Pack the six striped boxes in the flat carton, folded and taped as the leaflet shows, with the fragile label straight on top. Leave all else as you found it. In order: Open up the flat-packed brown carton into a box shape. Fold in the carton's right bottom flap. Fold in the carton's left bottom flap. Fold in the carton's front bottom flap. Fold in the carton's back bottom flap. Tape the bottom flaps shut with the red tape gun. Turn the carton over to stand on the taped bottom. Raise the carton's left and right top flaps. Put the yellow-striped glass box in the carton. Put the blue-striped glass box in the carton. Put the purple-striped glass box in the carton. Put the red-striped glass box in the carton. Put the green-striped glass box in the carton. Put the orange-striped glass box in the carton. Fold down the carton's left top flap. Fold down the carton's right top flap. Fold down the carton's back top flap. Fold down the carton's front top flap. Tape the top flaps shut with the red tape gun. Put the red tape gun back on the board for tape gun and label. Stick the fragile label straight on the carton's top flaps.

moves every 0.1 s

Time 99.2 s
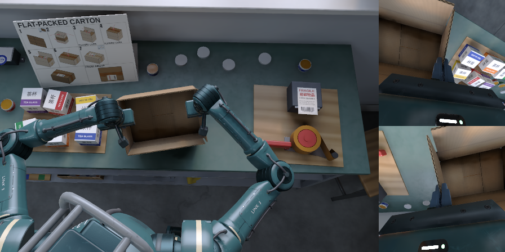C572 R516759345499600509402501481003e566723284 L448757335500600510402501482003e378718308

R501506510483500498500e479491523 L503506501482499498500e509495504
R501508511482500498500e477487524 L502508502482499498500
R500510512483500497500e474487524 L502510503482499497500
R499511511484500497500e472486524 L502512503483500497500
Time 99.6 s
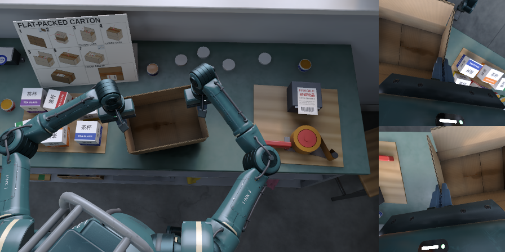C572 R516761348503599486402500478003e556718294 L449760336504599486402501479003e382718309

R499512511485500497500e471487521 L502512503485500497500
R499512509489501498500e475491516 L501512503488500498500
R499513507492502499500e479497511 L501513503492501498500
R500511505496502499500e487499506 L501511502496502499500
